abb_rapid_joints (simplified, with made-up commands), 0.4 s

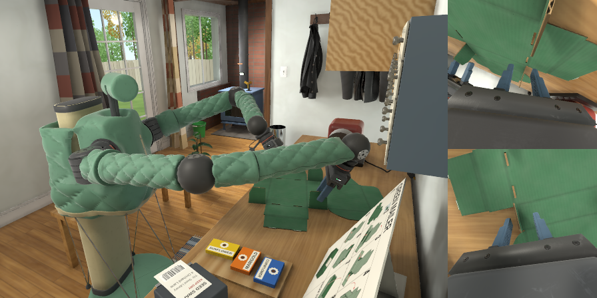R joints 99 22 -96 51 -63 111 -148, 940 -173 60, -42 11 -90, 1 99 12, 44. L joints 108 38 -102 113 -113 62 -97, 806 46 69, 62 -22 -76, 7 97 -22, 36. Torso joints 482. Base. Camera 853 -1140 570, -24 91 -34, 97 25 -4
T_ROB_R: MoveAbsJ [98.9,22.0,-96.1,51.4,-62.8,111.2,-147.5], v10, fine, tool0;
T_ROB_R: g_MoveTo 43.9;
T_ROB_L: MoveAbsJ [108.4,38.4,-102.3,112.8,-112.9,62.0,-96.7], v10, fine, tool0;
T_ROB_L: g_MoveTo 36.2;
Set_torso [482.2];
Set_base [0.0,0.0,0.0];

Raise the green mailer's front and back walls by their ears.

T_ROB_R: MoveAbsJ [102.9,15.3,-114.9,42.7,-52.1,115.1,-154.8], v200, fine, tool0;
T_ROB_R: g_MoveTo 21.9;
T_ROB_L: MoveAbsJ [110.2,35.3,-109.0,130.0,-145.4,82.4,-74.6], v300, fine, tool0;
Set_base [0.0,0.1,0.0];
